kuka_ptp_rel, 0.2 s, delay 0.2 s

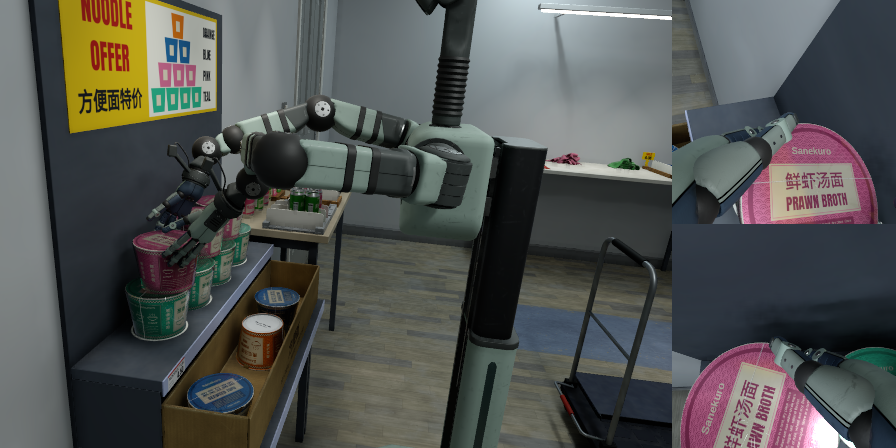R joints 109 -11 24 47 -10 -42 72, 627 111 425, -26 82 -52, 65 -25 -72, 33, tips 57 74 73, 28 115 87, 5 125 91, -18 115 89. L joints 98 36 82 108 71 38 95, 594 137 430, 77 -51 -39, -15 -73 66, 30, tips 57 -74 73, 27 -113 89, 5 -122 94, -18 -112 92. Torso joints 792. Base. Camera 154 1096 773, 11 -95 -29, -99 -13 7

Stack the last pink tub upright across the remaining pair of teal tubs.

R: PTP_REL {A1 0.92, A2 0.07, A3 0.38, A4 -0.02, A5 0.15, A6 -0.84, A7 0.32}
R: GRIP(25.8)
R: SET_thumb({thumb_x -2.8, thumb_y 1.6, thumb_z -0.8})
L: PTP_REL {A1 1.22, A2 -0.04, A3 0.50, A4 0.35, A5 1.34, A6 -1.17, A7 0.84}
L: GRIP(23.9)
L: SET_thumb({thumb_x -4.3, thumb_y -3.2, thumb_z -1.1})
L: SET_ring({ring_x 0.3, ring_y 1.2, ring_z 0.9})
